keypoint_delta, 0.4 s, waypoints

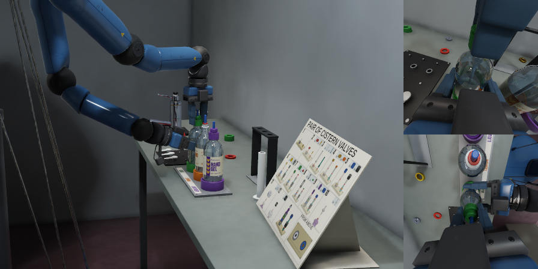R -8 373 1828, 0 100 1, -88 0 -47, 33. L -4 468 1830, 86 35 38, 41 -1 -91, 64. Base. Camera 1383, 0 23 97, 100 -2 0

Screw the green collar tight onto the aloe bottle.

R500503501516499447482499545 L500500500498501505503500495 B500500500
